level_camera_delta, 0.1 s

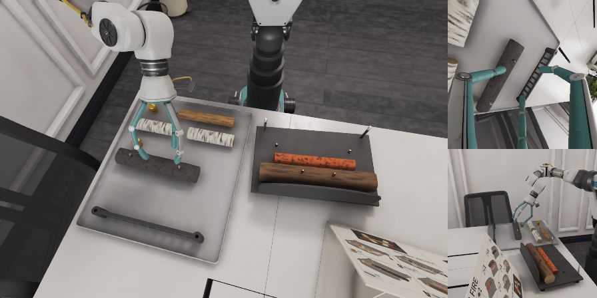R -193 567 286, -5 81 -59, -21 -58 -78, 86, tips 0 -49 199, 43 25 200, -42 24 200. Base. Camera 694, -6 89 46, 100 7 0

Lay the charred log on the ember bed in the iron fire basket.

R452528511517507507501t500500500i500500500m500500500 B500500500
